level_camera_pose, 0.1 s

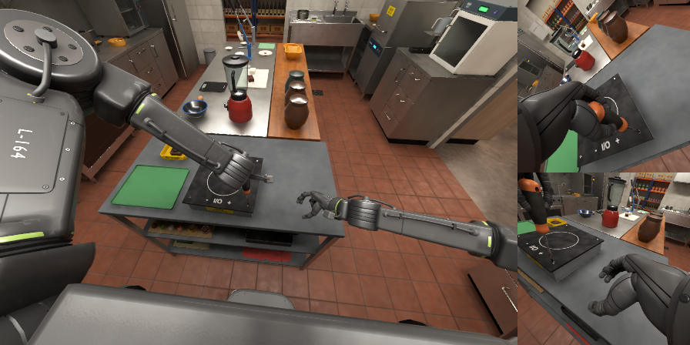R 153 549 275, -52 85 -5, -11 -1 99, 44, tips 13 11 105, 20 68 105, 6 68 105, -8 34 55, -18 33 50. L -42 466 333, 0 100 -1, 2 -1 -100, 25, tips 13 -20 104, 20 -57 106, 5 -58 105, -9 -36 47, -18 -35 43. Base. Head 6 51. Camera 722, 0 78 62, 100 0 0
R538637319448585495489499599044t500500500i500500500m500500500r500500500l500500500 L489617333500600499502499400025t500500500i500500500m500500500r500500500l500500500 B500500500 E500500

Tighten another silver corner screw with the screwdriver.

Rr500500499 L489617333500600500449500414010t501481494i499509498m500510497
